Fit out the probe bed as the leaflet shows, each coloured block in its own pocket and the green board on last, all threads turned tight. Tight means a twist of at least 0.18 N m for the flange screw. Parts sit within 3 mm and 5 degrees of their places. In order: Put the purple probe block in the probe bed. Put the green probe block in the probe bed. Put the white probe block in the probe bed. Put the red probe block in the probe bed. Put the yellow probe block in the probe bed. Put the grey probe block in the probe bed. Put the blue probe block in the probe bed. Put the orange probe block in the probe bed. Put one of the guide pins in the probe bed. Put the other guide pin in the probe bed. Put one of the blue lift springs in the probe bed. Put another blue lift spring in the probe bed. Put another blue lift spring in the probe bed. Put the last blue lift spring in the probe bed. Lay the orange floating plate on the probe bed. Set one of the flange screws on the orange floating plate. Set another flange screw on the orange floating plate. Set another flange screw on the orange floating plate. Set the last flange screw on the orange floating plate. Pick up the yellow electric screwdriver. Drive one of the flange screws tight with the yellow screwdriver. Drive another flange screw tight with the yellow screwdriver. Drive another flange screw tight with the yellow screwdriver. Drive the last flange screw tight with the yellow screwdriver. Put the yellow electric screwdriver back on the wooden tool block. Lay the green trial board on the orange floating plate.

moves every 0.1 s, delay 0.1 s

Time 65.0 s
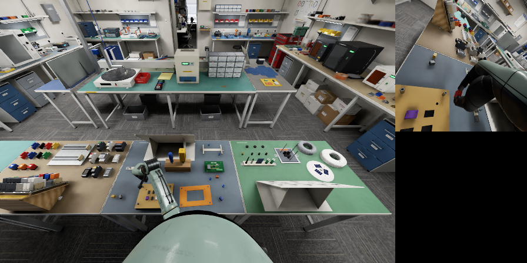C544 R414705345499600500413499550007t519537648i521573650m508554576r486552567e489662263 E500545

R510496485500517500500
R510498485500518500500
R510499484500518500500
R511499484500518499500
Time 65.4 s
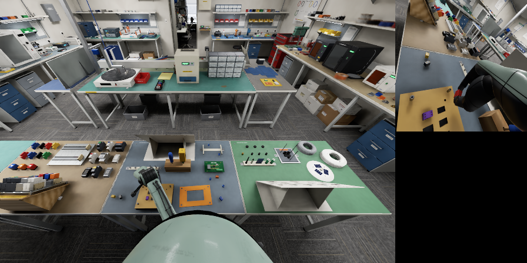C544 R419703337499600501433499574007t519537648i521573650m508554576r486552567e495664252 E500545

R511500485500518499500
R510501485500518500500
R510502485500518500500
R510502485500518500500
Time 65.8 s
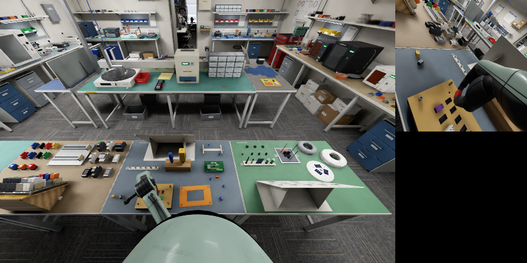C544 R424704331499600501456498590007t519537648i521573650m508554576r486552567e500665245 E500545

R510503485500518500500
R510504485500518499500
R510506485499518499500
R509509487499518500500
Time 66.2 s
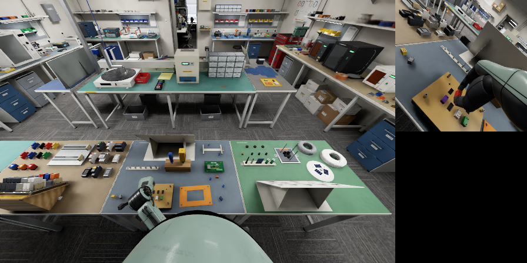C544 R428705325499600501480499598007t519537648i521573650m508554576r486552567e504665241 E500545

R508511489500517500500
R505512492500513499500
R502512496500508499500
R501508499
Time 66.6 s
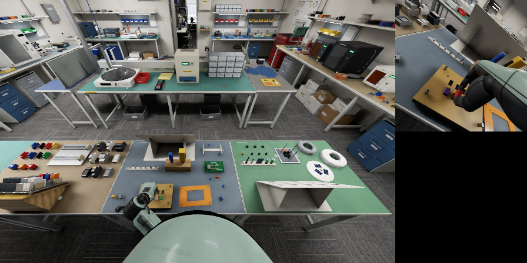C544 R431711321500600502501498600007t519537648i521573650m508554576r486552567e505665240 E500545

R500504500499501500500
hold
R500500500
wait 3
R499502501
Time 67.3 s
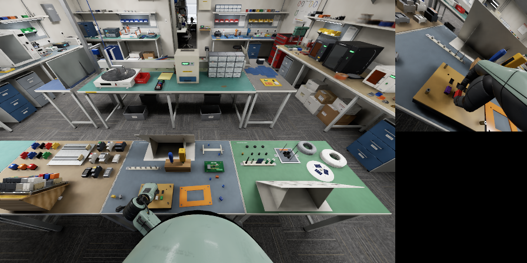C544 R431711321500600501501499600007t519537648i521573650m508554576r486552567e504665240 E500545

R499504501499499500500
R499505501
R500505500
R500504500
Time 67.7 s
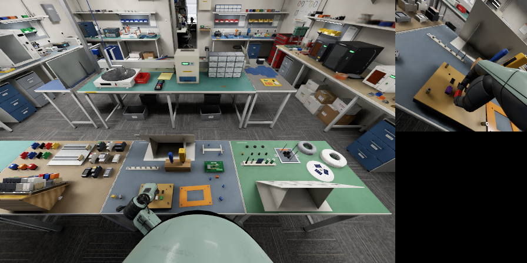C544 R430713321500600500500500600007t519537648i521573650m508554576r486552567e504665241 E500545

R500503500
R500502500
hold
hold
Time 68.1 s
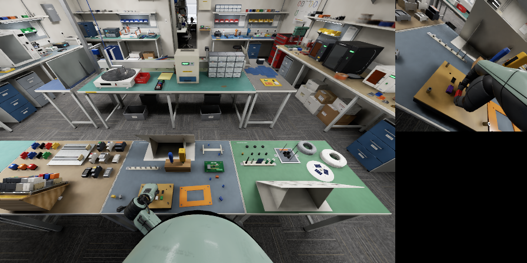C544 R430714321500600500500500600007t519537648i521573650m508554576r486552567e504665241 E500545

hold
Rt501505499i501496499
R500501500t500499500i500499500
Ri500501500
Rt500499500
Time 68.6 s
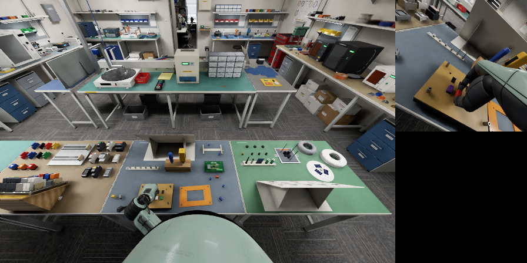C544 R430715321500600500500500600009t519535649i521574650m508554576r486552567e504665241 E500545

Ri500501500
Rt500499500i500502500
Rt500495500i499506500m500500501r500500501
R500500500t500491500i498510500m500501504r500498505
R500495500t500491500i498511500m500499505r500499506
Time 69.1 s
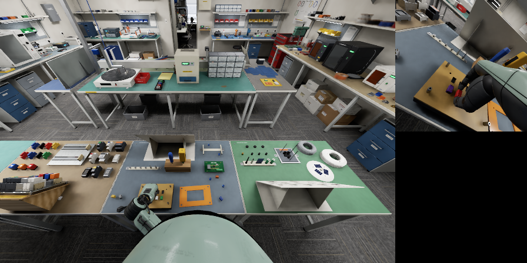C544 R430715321500600500500500600013t519533648i521577650m508554577r486552568e504665241 E500545

R499489500i499509500m500499509r500499506
R492482501500501500500t501500500i500501500m500499505r500499506
R483479501t500502500i500498500m499500507r500499505
R470482502499502499500m499500503r500498505
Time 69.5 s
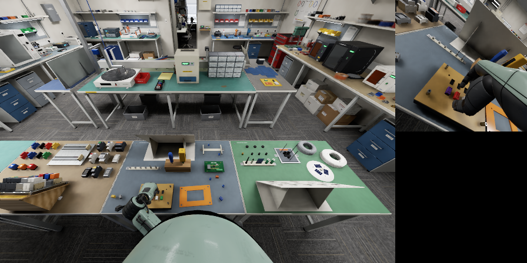C544 R426708322500600500501500600023t519527649i520586650m508553586r486550577e501665243 E500545

R458487503499503499500i500498500
R451492504500502500500t500501500m500500502
R449496504500502500500
R450498503500502500500
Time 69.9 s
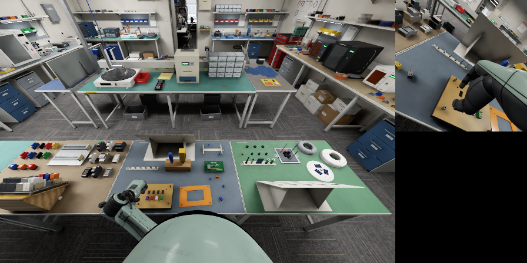C544 R409704323500600500505500600021t519528649i520585650m508552588r486548579e483662252 E500545

R450499503500502501500
R450501503500503501500
R450504503
R453508503500502501500
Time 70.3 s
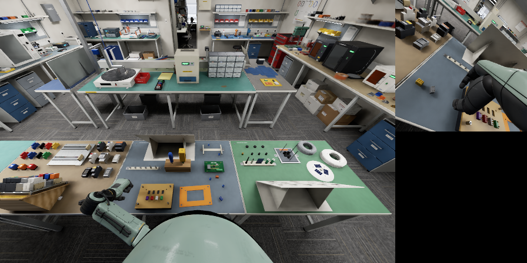C544 R383705324501600500509500600021t519529649i520584650m508552589r486548579e463655259 E500545

R458511503500502501500
R466516502501502501500
R474521502
R484521501500501501500
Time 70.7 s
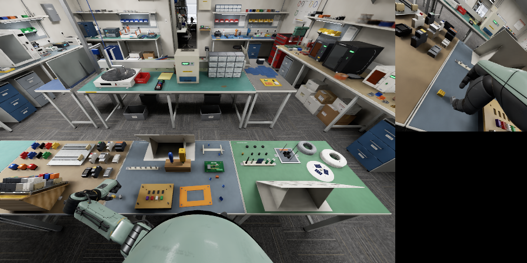C544 R369710325501600500512499599021t519529649i520584650m508552589r486548580e448646263 E500545

R493516501
R499510500
R501505500
R501503500
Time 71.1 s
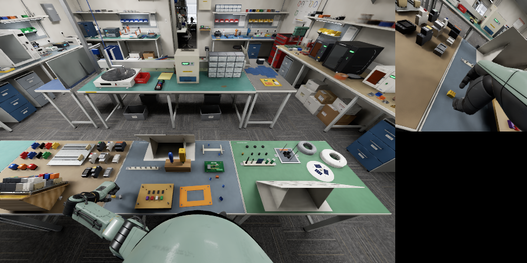C544 R366717325500600500513500599021t519529649i520584650m508552589r486548580e445644264 E500545

hold
hold
hold
hold
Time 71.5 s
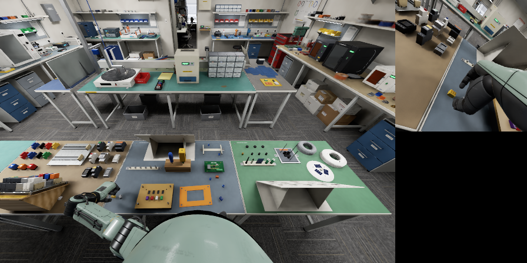C544 R366717325500600500513500599021t519529649i520584650m508552589r486548580e445644264 E500545

R497503502t500502500i500498500
R494506503500501500500t500505500i500495500
R493508503t500508500i501492500
R494510502t500510500i501489500
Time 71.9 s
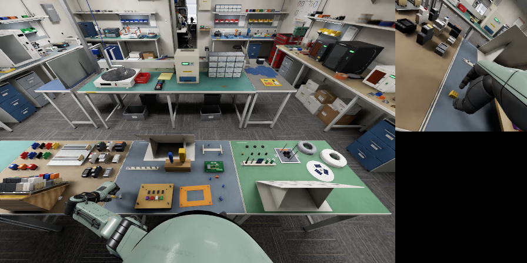C544 R363720326500600500514500599012t519534649i520578650m508552589r486548580e441640265 E500545

R497509501t500511500i501489500
R500506500t500502499i500497499
R501503500t500499500i500499500
R500501500t500501499i500498499
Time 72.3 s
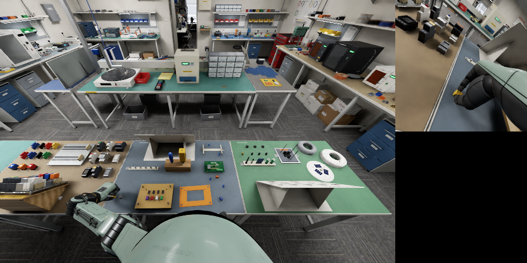C544 R363723326500600500514500599004t519539648i521572650m508553589r486548580e439639266 E500545

Rt501506499i501493499m500500498r500500498
Rt501510497i502490497m500500496r500500496
Rt501510498
R500500499m500500496r500500496
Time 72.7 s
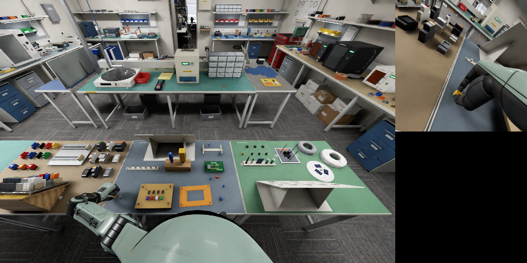C544 R363723326500600500514500599001t520541648i522569649m508553586r486548576e439638266 E500545

Rm500500496r500500497
R500499500m500500496r500500497
R501495500m500500496r500501497
R501490500500498500500
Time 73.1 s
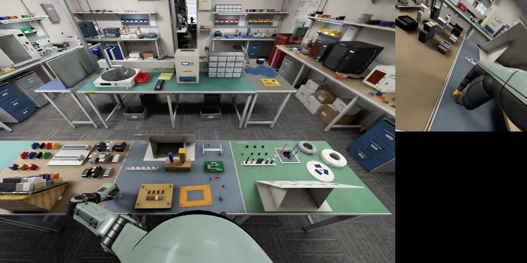C544 R363722326500600500514500599001t520542648i522570650m508553581r486549572e440639266 E500545

R504484500500494500500m500500496r500501497
R507481500500490500500
R511480501500488500500m500500497r500501497
R516481501500486500500m500501498
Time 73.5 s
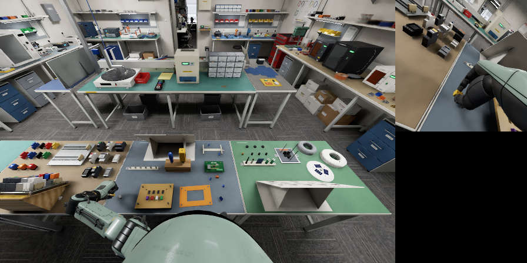C544 R366713326500600500497500600001t520542648i522570650m508553577r486550569e449647263 E500545

R520483501500485500500
R525485501500484500500m500501499r500502499
R530486502500483500500
R533489502500482500500
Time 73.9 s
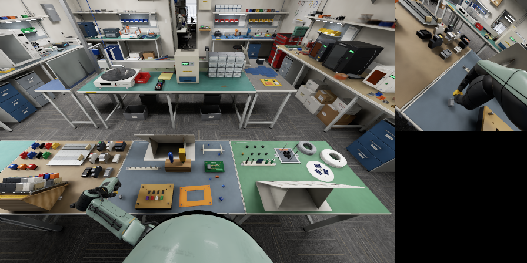C544 R376707327500600501475499597001t520542648i522570650m508554576r486552567e465656260 E500545

R533492502500482500500
R534494502500482500500
R534496502500482500500
R534498502500483500500
